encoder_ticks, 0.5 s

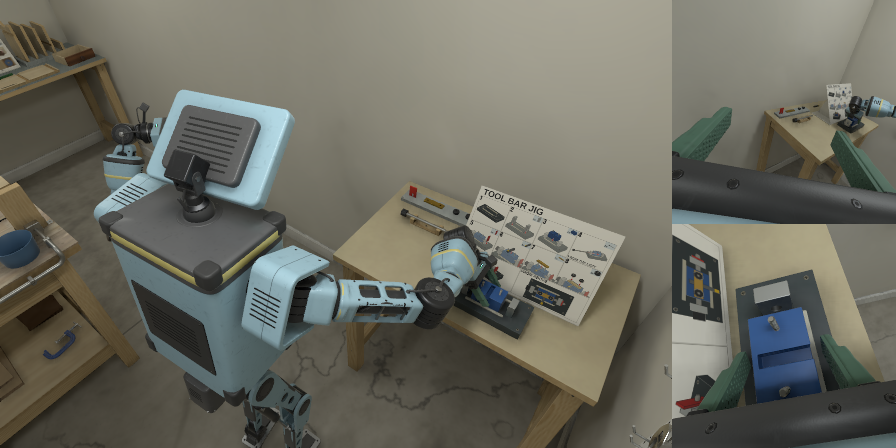R joints 68 52 -68 65 -143 93 109, 494 -603 67, -7 -64 -77, -99 11 0, 78. L joints 13 50 47 114 -66 78 -29, 363 434 423, 68 -72 -9, -73 -69 -1, 110. Torso joints 517. Base. Camera -399 -657 1125, 60 41 -69, 53 -85 -5
2821,2642,1269,2786,423,3106,3289,78,2201,2620,2583,3345,1301,2933,1715,110,517,0,0,2048

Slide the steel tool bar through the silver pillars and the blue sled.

2895,2656,1233,2871,465,3255,3371,78,2200,2619,2583,3344,1301,2934,1715,110,517,0,0,2048
